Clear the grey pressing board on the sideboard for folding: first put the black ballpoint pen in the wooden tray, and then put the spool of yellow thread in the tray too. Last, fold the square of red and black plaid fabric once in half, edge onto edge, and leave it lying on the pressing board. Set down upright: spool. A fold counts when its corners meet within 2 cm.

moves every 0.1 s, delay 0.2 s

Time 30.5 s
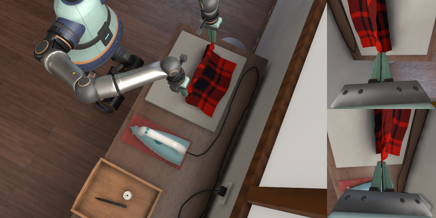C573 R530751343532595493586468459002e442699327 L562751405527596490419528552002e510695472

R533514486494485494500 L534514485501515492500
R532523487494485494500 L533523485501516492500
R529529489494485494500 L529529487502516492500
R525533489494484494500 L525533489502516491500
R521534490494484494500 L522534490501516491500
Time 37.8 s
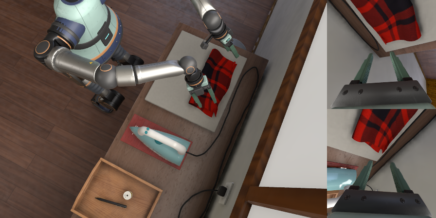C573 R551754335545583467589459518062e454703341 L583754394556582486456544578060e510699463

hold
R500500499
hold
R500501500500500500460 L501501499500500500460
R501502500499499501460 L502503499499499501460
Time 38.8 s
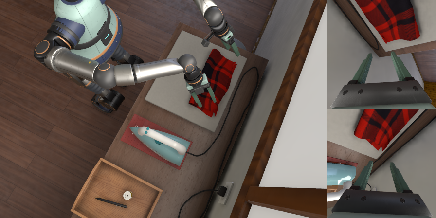C573 R552755334545582464589463526042e456705343 L585756394552584483450546573047e512704462

R513515493486488504500 L515522496488491509466
R513516494486488504500 L514519498490493508500
R513515494486488504500 L510513498493495506500
R513515493486488504500 L506508499496496503500
R513516494486488503500 L503503499498498501500
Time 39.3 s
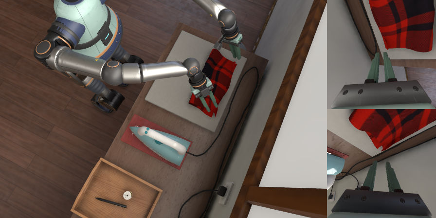C573 R560764330549574453582481555026e460713349 L593768393539588472431548554000e512717452

R512517495487489503500 L501501500
R510519496490492503500
R508521497493494502500
R504521498496496501500
R501518499498498500500
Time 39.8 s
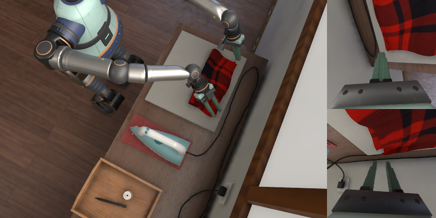C573 R565773328553566448572498570026e463723355 L593769393539588471430548552000e511718451

R500512500
R500506500
hold
R500501500
hold
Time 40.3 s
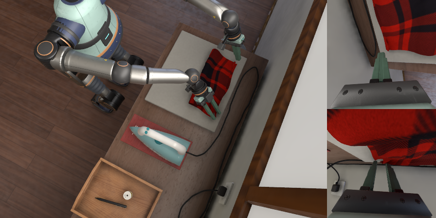C573 R566780327555565447570500572026e463727356 L593768393539587471430548552000e511718451

hold
R500500500500500500474
hold
hold
hold
hold
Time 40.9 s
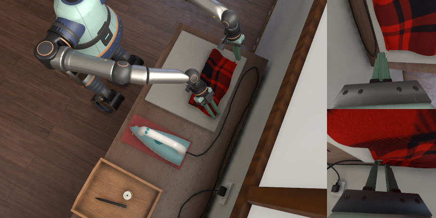C573 R566780327555565447570500572010e463727356 L593768393539587471430548552000e511718451

hold
hold
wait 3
R500498500
R499496500
R497491501
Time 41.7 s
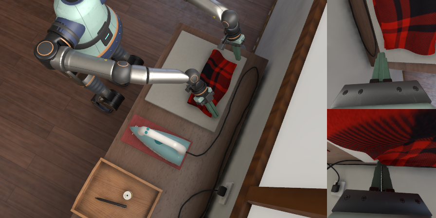C573 R566780327555565447570500572002e463727356 L593768393539587471430548552000e511718451

R496487502500501500500
R493485503
R491486504500502500500
R489489503500504500500
R489494504500504500500
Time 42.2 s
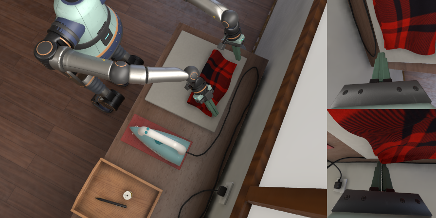C573 R563773329554565446571500571002e462719351 L593768393539587471430548552000e511718451

R492501501500504500500
R497507498500505500500
R500511498500504500500
R502512497500503500500
R502511497
